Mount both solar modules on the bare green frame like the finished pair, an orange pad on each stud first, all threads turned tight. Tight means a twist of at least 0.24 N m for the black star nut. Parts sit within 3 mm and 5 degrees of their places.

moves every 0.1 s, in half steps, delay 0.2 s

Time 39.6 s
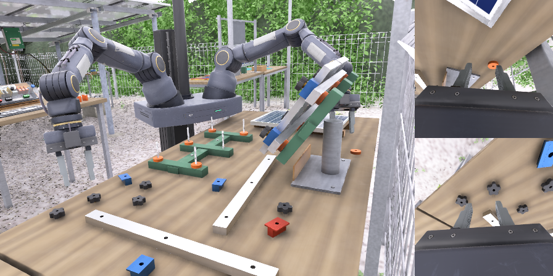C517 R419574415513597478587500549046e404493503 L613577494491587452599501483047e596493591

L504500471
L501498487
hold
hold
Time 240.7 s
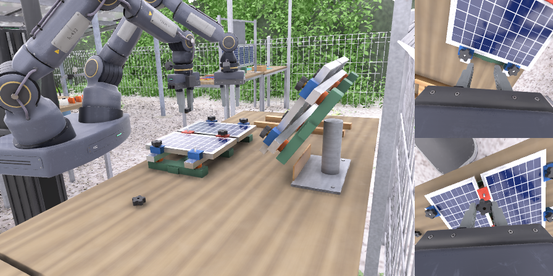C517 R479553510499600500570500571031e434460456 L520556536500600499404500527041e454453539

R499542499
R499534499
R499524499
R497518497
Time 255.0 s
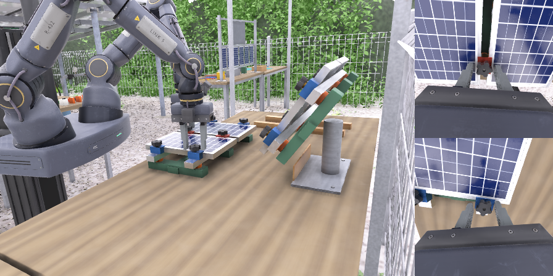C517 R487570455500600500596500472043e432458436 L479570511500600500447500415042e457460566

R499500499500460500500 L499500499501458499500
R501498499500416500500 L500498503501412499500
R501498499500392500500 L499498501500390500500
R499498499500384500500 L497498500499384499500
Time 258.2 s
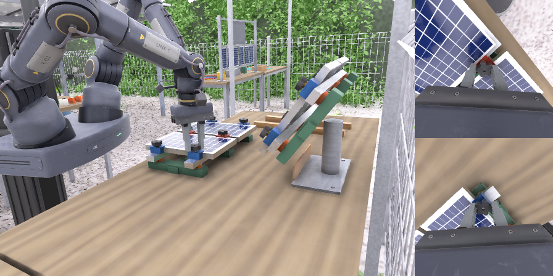C517 R487570454501600500405500468031e435477406 L479570510501600500494500600030e444446537

R499500501501616499500 L496498502501614499500
R500500503501616499500 L497498503501614499500
R500500503501616499500 L497498503501616499500
R500500503501616499500 L497498503501616499500
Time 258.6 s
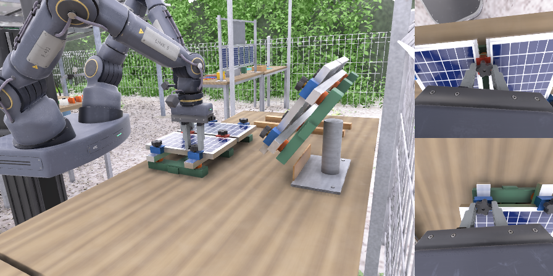C517 R487570455501600500415501552031e434472411 L479570510500600500573500569030e447448545

R500500503501616499500e500484524 L497498503501616499500
R501500501501616499500 L500498503501618499500
R500500500503614500500 L500498503501614499500
R500500500501616499500 L500498503501616499500
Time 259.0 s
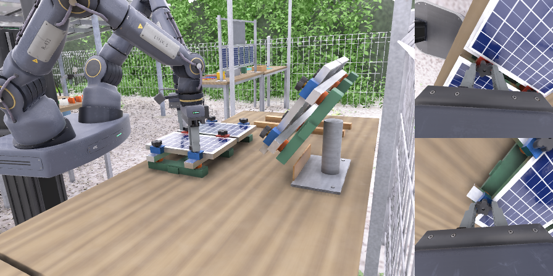C517 R487570455500600500486500599031e434467417 L478570510500600499599500487030e450451552

R500500500500616500500 L500498503501614499500
R500500500500616500500 L500498503501616499500
R500500500501616499500e500488530 L500498503501616499500
R500500500501618499500 L501498501501618499500
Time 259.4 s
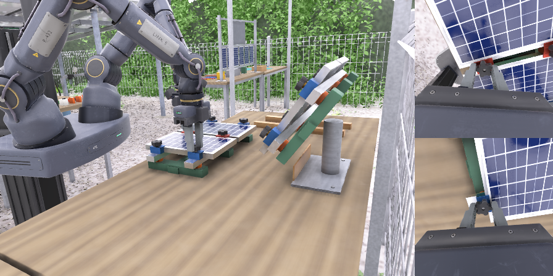C517 R487570455500600500567500574031e433462425 L478570511500600500554500416030e453454558

R500500500500618500500 L501498501500618497500
R499500499500612500500 L501498501500612497500
R499500499500578500500 L501498501501576499500
L500498500501530499500
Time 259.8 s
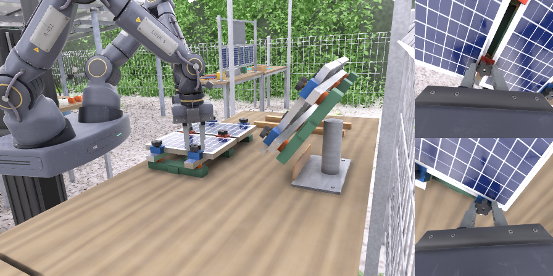C517 R487570455500600500600500496031e433459432 L479570511500600500470500405030e456458564

R499500501500506500500
L500498500500500500500
hold
hold
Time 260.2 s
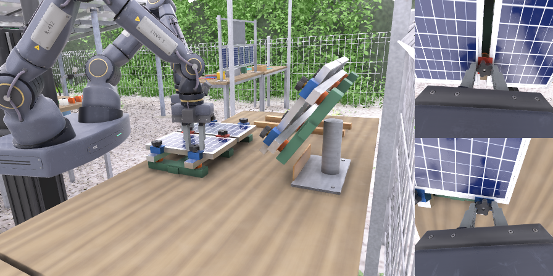C517 R487570454500600500596500472031e432458436 L479570511500600500448500415030e457460566

R499500501500498500512 L500498500500500500512
hold
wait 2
R499498499
hold
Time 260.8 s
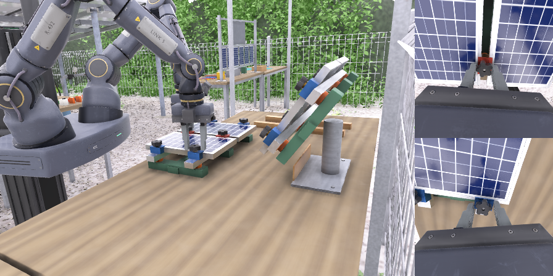C517 R488570455500600500596500472043e433458436 L479570511500600500447500415031e457460566

R496498499501498499500 L497500500500496500500
R496498499500462500500 L496500499500460500500
R494498500499414499500e502510464 L496498496500414500500
R496500499499390499500 L496498496500390500500
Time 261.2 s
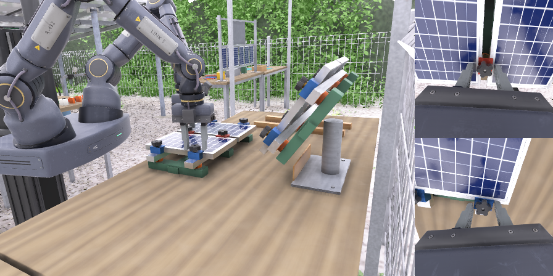C517 R488570455500600500596500473043e432458436 L479570511500600500448500415042e457460566

R497500497500386500500 L497498497500384500500
R497500500500382500500 L499498499500382500500
R499498499500382500500 L500498500499382499500
R499498499500384500500 L499498501499384499500
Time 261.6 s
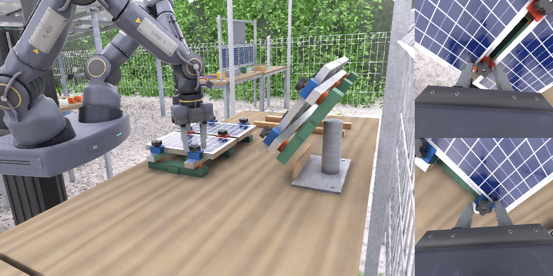C517 R487570454501600500594499535043e433460428 L479570510500600500509500400042e455456561

R499498499500386500500e504524463 L499500501500386500500
R499498499499386499500 L499500501499386501500
R500500500499384499500 L497498500499384501500
R499500501500386500500 L497498500500386500500
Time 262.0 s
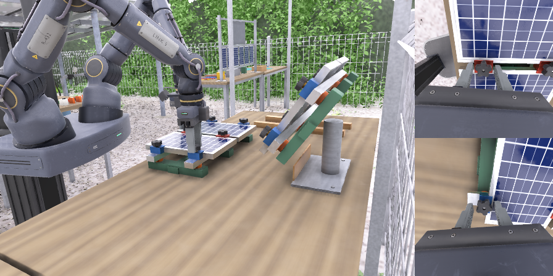C517 R487570454500600501521499598043e433465420 L479570510501600500589499454042e452452555

R499498501500386500500e506528470 L499498501500386500500
R499498501499386499500 L499498501500386500500
R499500501499382499500 L497498500500382500500
R499500501500384500500 L497500500499384501500
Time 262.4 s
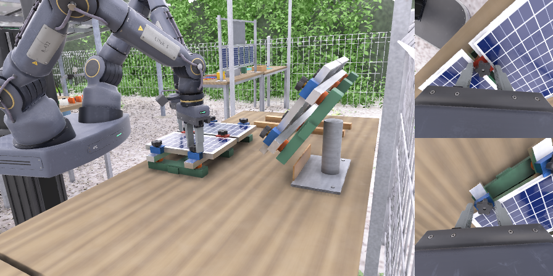C517 R487570454501600501439500579043e434469414 L479570511501600500593499538042e449449549

R497498500500384500500e506530476 L496500502499384501500
R497498500499386499500 L496498502500386500500
R499498501499386499500 L497498500500386500500
R497498503499384499500e506528481 L497500500500384500500
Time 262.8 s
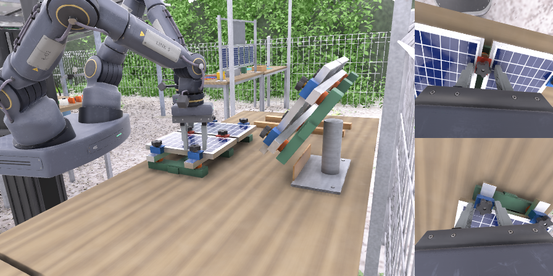C517 R488570454500600501401500513043e435475408 L479570511500600500539500592042e445447541

R499500501500386500460 L497500500500388500460
R497500500500424500460 L497498500499426499460
R497500500500470500460 L497498500499470499460
hold
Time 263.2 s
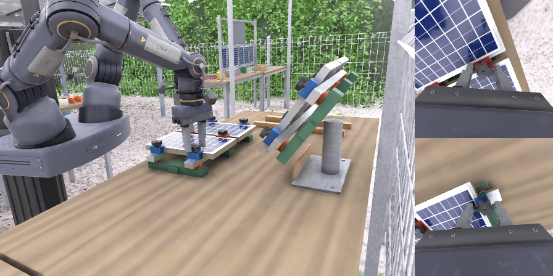C517 R487570455501600500426501433043e436480404 L479570511500600500454500589042e442445533

R499498501500500500500 L499500501500500500490
R499498501500500500490 L499500501500500500490
R499498501500504500490 L499500501500504500490
R499498501500540500490 L499500501500540500500
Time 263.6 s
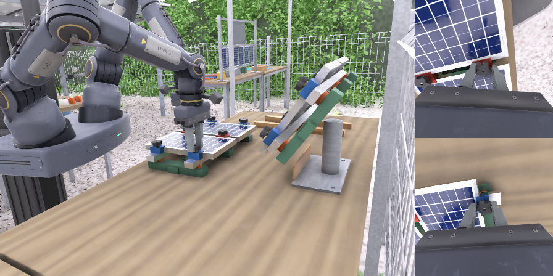C517 R487570455500600500444501417031e436481403 L478570511501600500435501576030e441445532

R499498501500586500500 L499500501500586500500
R500498500500608500500e499482516 L499500501501610499500
R500498500500614500500 L500500500501616499500
R499498499500618500500 L500500500503618500500
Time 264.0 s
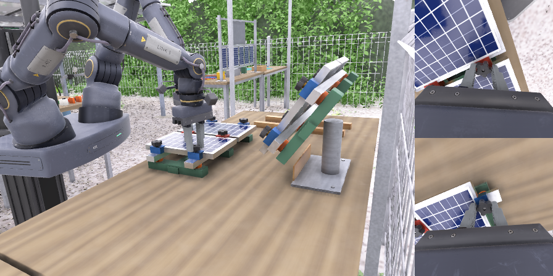C517 R487570455500600500421501439031e436479405 L479570511500600500462501592030e442445535

R497498500500614500500 L500500500503614500500
R497498500500616500500e498480520 L500500500500616500500
R497498500500616500500 L500500500500614500500
R497498500501616501500 L500500500501616499500
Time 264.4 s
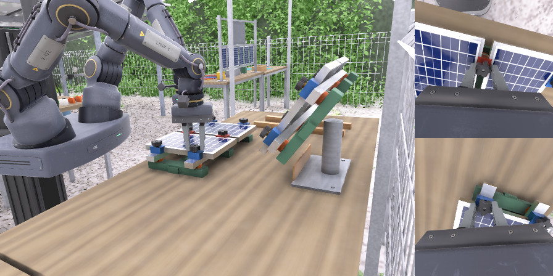C517 R487570454501600500402501522031e435473410 L479570511500600500548500588030e446447543

R497498500503616500500 L500500500501614499500
R497498500501614499500 L499500499501614499500
R497498500500616500500e498482526 L499500499501616499500
R497498500500618500500 L499500499501618499500
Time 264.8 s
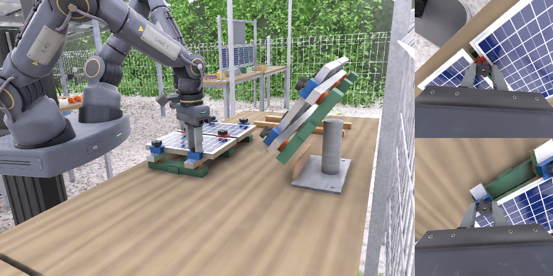C517 R487570454500600500455500589031e434468415 L479570510500600500598500520030e450450550

R497498500500614500500 L499500499501614499500
R499498501500616500500 L497500500501616499500
R499498501501616499500 L497500500500616500500
R499498501501616499500e499486531 L497500500500616500500
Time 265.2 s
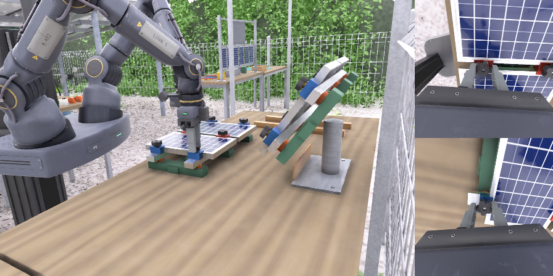C517 R487570454500600500539500592031e433464422 L479570510500600500578500438030e453453556

R499498501501618499500 L497500500500618500500
R499498501501614499500 L497500500501614499500
R499498501501612499500 L497500500501612499500
R499498501500576500500 L499500501500576500500
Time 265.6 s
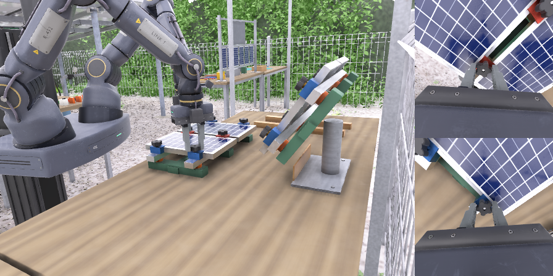C517 R487570454500600500596500527031e433460430 L479570510500600500501500400030e456457562

R497498500500530500500 L499500501500530500500
hold
hold
hold
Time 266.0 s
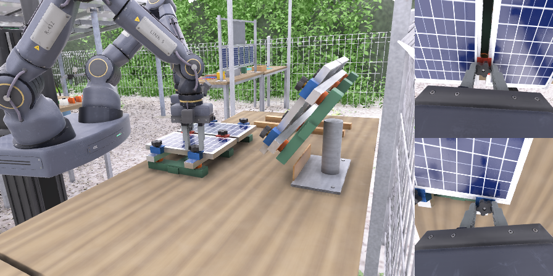C517 R487570455500600500596500472031e432458436 L479570510500600500448500415030e457460566

hold
hold
R496498499
hold
hold
L497498500500500500500
hold
hold
hold
R496498499500500500512 L497498500500500500513
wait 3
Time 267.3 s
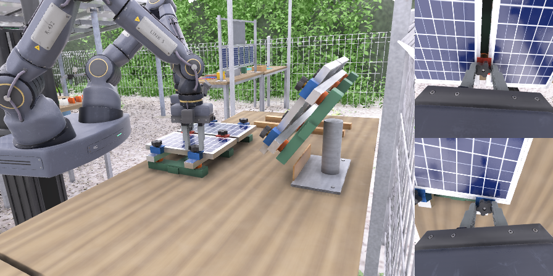C517 R487570455500600500596500472031e432458435 L479570510500600500447500415030e457460566

hold
R499498499
R499498499500490500500 L500500500500488500500
R499500499500450500500 L500500500500448500500
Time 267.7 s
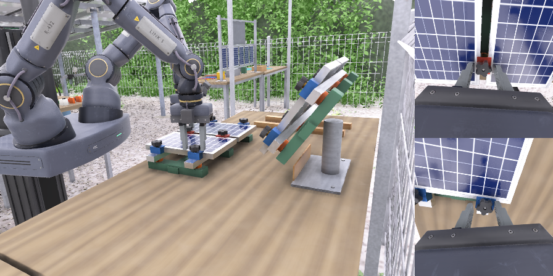C517 R487570455500600500596500472043e432458435 L478570510500600500447500415043e457460566

R499500499500410500500 L499498499500408500500
R499498499500392500500 L499498499500392500500
R499498499501390499500 L500498500500392500500
R499500499500392497500e504518460 L499500501499392499500
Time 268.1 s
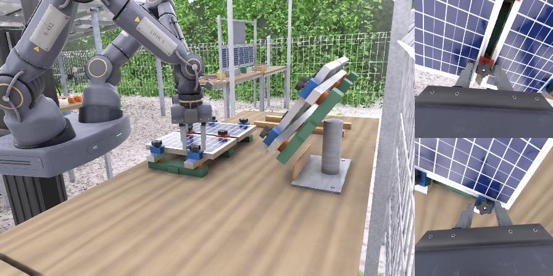C517 R487570454500600500600500509043e432459432 L479570510500600500482500402043e456458563

R499500499499390499500 L497498500499388499500
R499498499499390501500 L497498500500390500500
R500498500500390500500 L500498500500390500500
R500498500500392500500 L500500500499390501500
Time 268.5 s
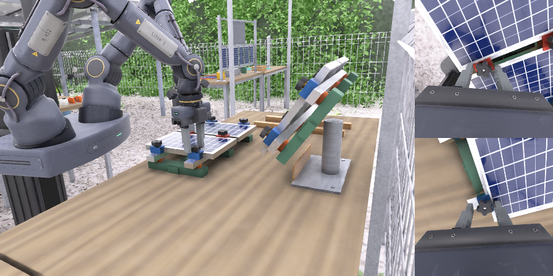C517 R487570454501600500568499573043e433462424 L479570510501600500552499415043e453454558

R497498500500392500500e505524467 L497498500499392501500
R499500501499390499500 L499498501500390500500
R500500500499390499500 L499498501500392500500
R499498501500390500500 L496500502500392500500
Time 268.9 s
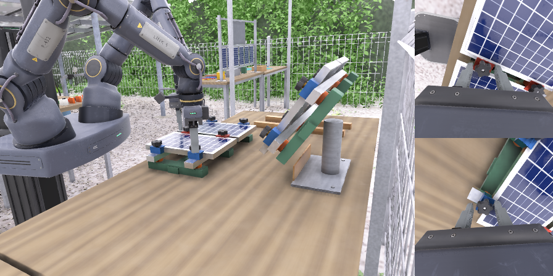C517 R487570454500600500481500598043e434467417 L479570510500600500600500493043e451451552

R499498501500390500500 L496500502500390500500
R497500500500390500500e504528474 L497498500500390500500
R499500501499392499500 L497498500500392500500
R499498501499390499500 L497498500499390499500
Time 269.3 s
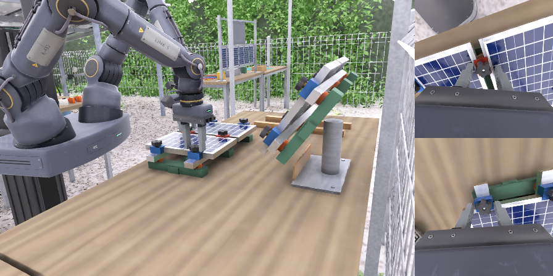C517 R487570454500600500414500551043e435471412 L479570511501600500572500569043e448448545

R499498501500390500500e504528477 L496500502497390500500
R499498501500388500500 L496500502499388501500
R499500501499388499500 L497500500500390500500
R497498500499390499500e503526481 L499498499500390500500
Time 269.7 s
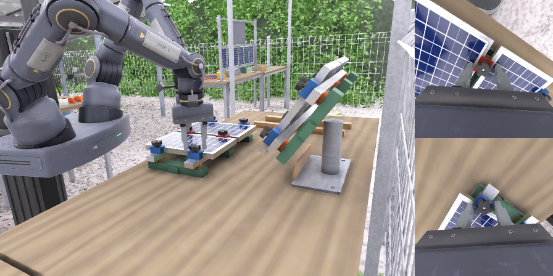C517 R487570454501600500402501482043e435477407 L479570511501600500508500600043e444446538

R496498502500390500500 L497498500500390500500
R496500502500390500500 L497498500500390500500
R497500500499400499460 L497498500499402499460
R497498500500438500460 L497500500499440499460
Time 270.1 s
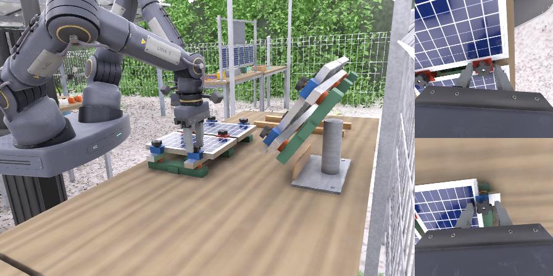C517 R487570455500600500457500410043e436482403 L478570511500600500424500565043e440445529

R499498501500482500460 L499500501500482500460
hold
hold
R499498499500500500469 L497498500500500500469
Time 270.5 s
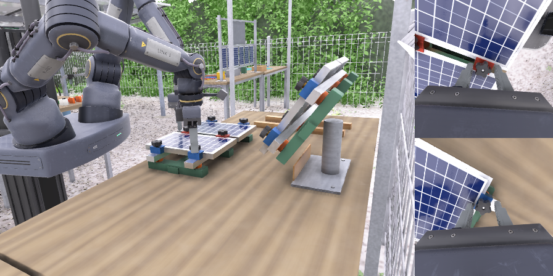C517 R487570454500600500503500400043e436484401 L478570510501600500403501523043e438445524

R499498499500510500500 L497498500500512500500
R499498499500554500500e500496503 L499498501500552500500
R499498499500596500500 L499498501500592500500
R499498499500614500500 L499498501500610500500
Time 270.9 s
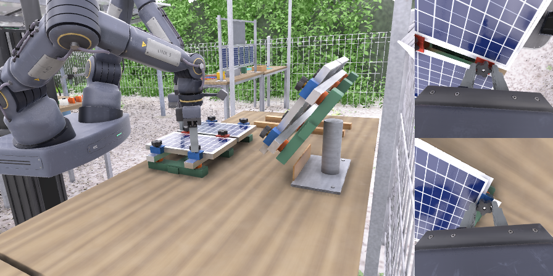C517 R487570455501600500501500400031e436484401 L478570510501600500403501526030e438445525

R499498499500618500500 L499498501500612500500
R499498499500620500500e498480517 L499498501501614499500
R499498499500618500500 L499498501501612499500
R497500497500618500500 L500498500500612500500
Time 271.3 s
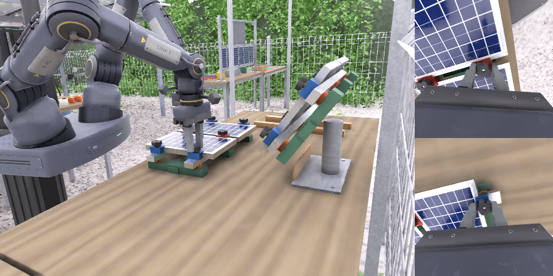C517 R487570455501600500430500429031e436479405 L479570511500600500449500586030e442445533

R497500497500614500500 L500498500500610500500
R497500497500614500500e498480517 L500498500501610499500
R497500497500616500500 L500498500501612499500
R497500497501616499500 L500498500501610499500
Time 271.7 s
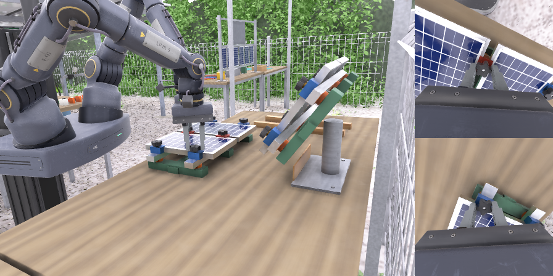C517 R487570455501600500400501509031e435474409 L479570511500600500531500595030e446447541

R496500499501618499500 L499498499501614499500
R496500499501618501500 L499498499501614499500
R496500499501616501500e498482526 L499498499501612499500
R496500499501614501500 L499498499501610499500
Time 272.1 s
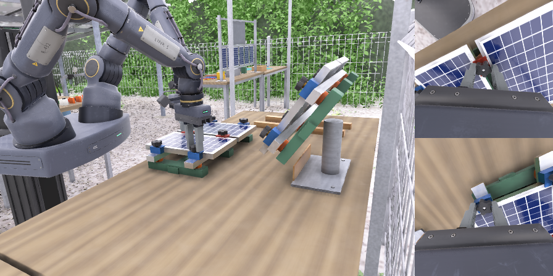C517 R487570454501600500444501583031e434469414 L479570510500600500592500540030e449449548

R496500499501618501500 L499498499501614499500
R496498499500616500500 L497498500501612499500
R496498499500616500500e499484528 L497498500501612499500
R494498500500616500500 L497498500501612499500
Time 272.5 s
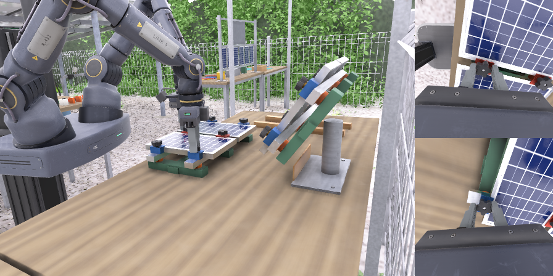C517 R487570454501600500528500596031e433464421 L479570510500600500590500457030e452452555

R494498500501616501500 L497498500501614499500
R497500500501616501500 L497498500500614500500
R497500500500612500500 L497498500500608500500
R497498500500592500500 L497498500501590499500
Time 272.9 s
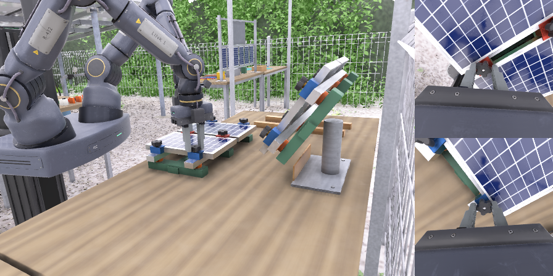C517 R487570454501600500592499540031e433460428 L479570510500600500527500404030e455456560

R497498500500570500500 L497498500501570499500
R497498500500544500500 L497498500500544500500
R497498500500526500500 L497498500500524500500
R497498500500512500500e501504499 L497498500500512500500
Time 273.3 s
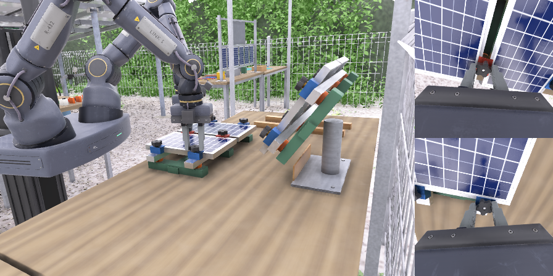C517 R487570454501600500596500472031e432458436 L479570510501600500460500408030e457459564

hold
hold
hold
hold
